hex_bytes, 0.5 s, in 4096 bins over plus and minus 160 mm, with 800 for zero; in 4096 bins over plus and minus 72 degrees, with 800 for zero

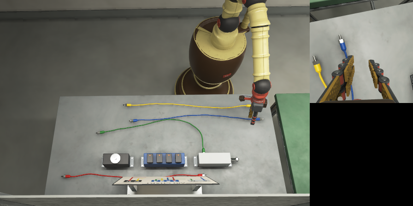R 520 1460 565, 10 96 -24, -22 -22 -95, 35. Base. Camera 1546, -2 91 42, 100 2 0

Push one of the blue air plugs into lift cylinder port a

9B662991994C7FD70DBB1800800800
